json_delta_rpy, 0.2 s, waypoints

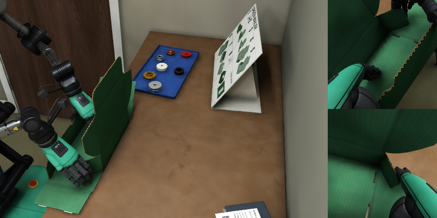R 503 -130 818, -24 32 -92, 90 -28 -33, 96, tips 15 -36 106, 21 129 108, 4 129 109, -13 130 105, -30 123 86. L 480 43 805, -11 5 -99, -91 39 12, 96, tips 15 14 122, 21 -109 123, 5 -107 125, -13 -110 120, -28 -107 100. Base. Camera 966 -794 1656, -18 75 -64, 97 23 0

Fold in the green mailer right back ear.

{"right": {"position": {"x": -1.4, "y": 0.5, "z": -8.6}, "rotation": {"roll": -0.2, "pitch": 3.5, "yaw": 0.0}, "thumb": {"thumb_x": 0.1, "thumb_y": 5.1, "thumb_z": 4.1}, "index": {"index_x": 0.2, "index_y": 0.0, "index_z": -0.1}, "middle": {"middle_x": 0.0, "middle_y": -0.6, "middle_z": 0.8}, "little": {"little_x": -0.5, "little_y": 1.4, "little_z": -2.0}}, "left": {"position": {"x": 0.3, "y": 0.5, "z": -2.4}, "rotation": {"roll": 0.1, "pitch": 0.7, "yaw": 0.1}, "thumb": {"thumb_x": -0.8, "thumb_y": 0.4, "thumb_z": -0.4}, "index": {"index_x": 0.0, "index_y": 2.0, "index_z": 0.5}, "middle": {"middle_x": -2.0, "middle_y": -1.1, "middle_z": -1.0}, "ring": {"ring_x": 0.0, "ring_y": 2.5, "ring_z": 1.0}, "little": {"little_x": 0.0, "little_y": 2.1, "little_z": 1.5}}, "base": {"forward": 0.0, "left": -0.1, "turn_left": 0.0}}
